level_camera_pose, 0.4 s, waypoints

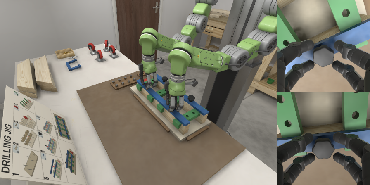R 44 497 721, 0 100 0, 43 0 -90, 29, tips 19 -23 147, 18 22 147, -18 23 147, -18 -23 147. L 152 498 541, 0 100 0, 6 0 -100, 29, tips 19 23 147, 18 -22 146, -18 -23 146, -18 23 147. Base. Camera 1481, -1 61 79, 100 1 0
R511624430500600500543500410029t500500500i500500500m500500500r500500500 L538624385500600500506500400029t500500500i500500500m500500500r500500500 B500500500

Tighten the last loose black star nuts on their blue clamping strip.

R511624430501600500598499480029t500499500 L538624385500600501585500447030t499501500m500500499r500499500
